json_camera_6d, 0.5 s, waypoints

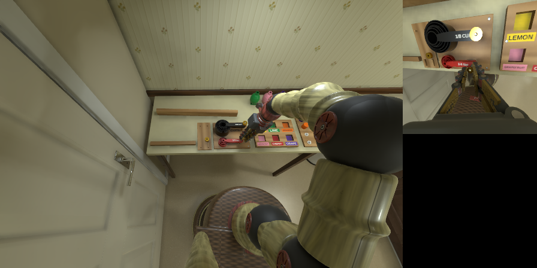R 225 15 858, -25 46 85, 97 10 22, 15. Camera 865, 0 -46 -89
{"arm": {"position": [0.225, 0.015, 0.858], "rotation": [-0.015, -0.883, 0.470, 0.969, 0.102, 0.223], "gripper": 0.015}}

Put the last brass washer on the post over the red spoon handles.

{"arm": {"position": [0.224, 0.014, 0.867], "rotation": [-0.015, -0.883, 0.468, 0.970, 0.101, 0.222], "gripper": 0.014}}
